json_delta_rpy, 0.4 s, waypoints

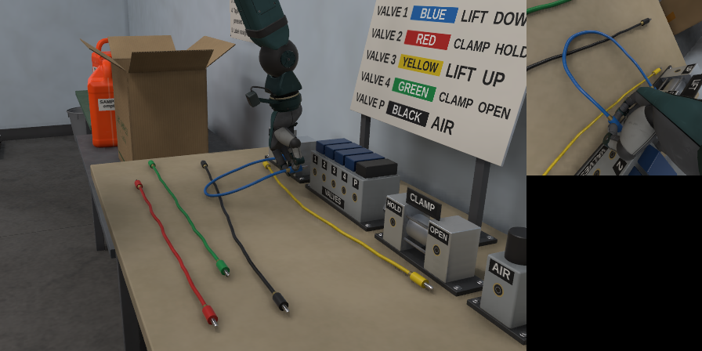R 616 46 53, 23 -57 -78, 1 81 -59, 0, tips 18 37 105, 18 59 107, 6 45 63. Base. Camera 187 -928 406, 32 89 -32, 94 -34 1

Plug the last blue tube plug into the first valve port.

{"arm": {"position": {"x": 6.1, "y": 1.9, "z": -11.8}, "rotation": {"roll": -0.1, "pitch": 0.3, "yaw": 0.9}, "thumb": {"thumb_x": 1.0, "thumb_y": 12.0, "thumb_z": -6.0}, "index": {"index_x": 3.0, "index_y": -14.0, "index_z": -10.0}, "middle": {"middle_x": 0.0, "middle_y": 0.5, "middle_z": -0.8}}, "base": {"forward": 0.1, "left": 0.0, "turn_left": 0.0}}
